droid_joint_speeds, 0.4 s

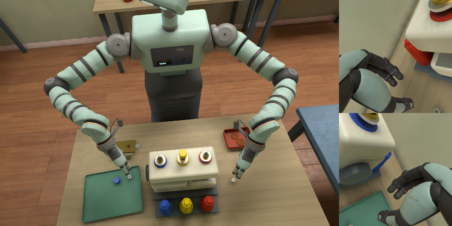R joints 66 72 -47 108 92 -70 41, 564 -224 185, 2 0 -100, 87 50 2, 29, tips 12 19 105, 21 60 105, 5 61 106. L joints 67 60 -44 95 91 -76 37, 609 201 176, 0 0 -100, -86 50 0, 30, tips 12 -18 105, 20 -60 106, 5 -60 105. Torso joints 186. Base. Camera 817 -31 903, -55 -1 -83, 7 100 -6

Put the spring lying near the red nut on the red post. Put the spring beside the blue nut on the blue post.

[-0.44, -0.17, -0.07, -0.21, -0.43, 0.44, -0.31, 0.64, 0.000, 0.000, 0.000, 0.000, 0.000, 0.000, 0.000, 0.000, 0.000, -0.38, -0.18, -0.04, -0.26, -0.39, 0.47, -0.38, 0.63, 0.000, 0.000, 0.000, 0.000, 0.000, 0.000, 0.000, 0.000, 0.000, 0.000, 0.000, 0.000, 0.000]
